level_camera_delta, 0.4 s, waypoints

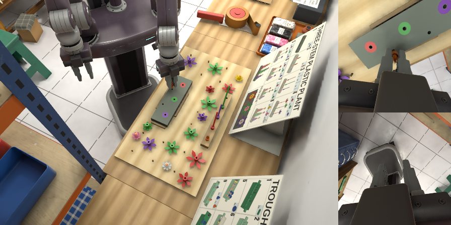R -317 738 588, 4 99 -14, -97 0 -26, 32. L 1 807 598, 5 99 -14, -91 -1 -41, 12. Camera 873, -1 87 50, 100 1 0

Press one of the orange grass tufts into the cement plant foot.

R500500500 L501507500500500500488
